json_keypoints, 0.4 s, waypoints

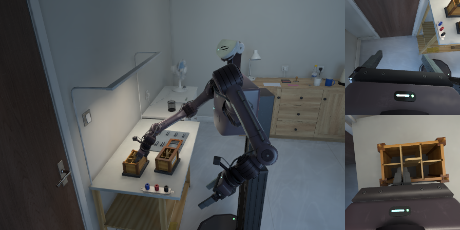R 626 -175 89, 50 -15 -85, -29 -96 0, 3. L 267 512 377, 65 -21 -73, -38 -92 -8, 110. Base. Camera 394 1252 1055, -2 -91 -41, -100 4 -4
{"right": {"points": [565.8, -157.1, 190.8, 629.5, -164.1, 88.7, 622.7, -186.3, 88.6]}, "left": {"points": [188.6, 536.5, 465.0, 241.6, 451.7, 372.1, 291.6, 571.3, 382.5]}, "base": [0.0, 0.0, 0.000]}

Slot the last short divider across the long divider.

{"right": {"points": [567.7, -158.9, 174.7, 631.0, -167.6, 72.7, 625.1, -186.9, 72.6]}, "left": {"points": [192.7, 536.3, 465.1, 245.6, 451.6, 372.1, 295.6, 571.2, 382.5]}, "base": [-0.1, 0.0, -0.001]}
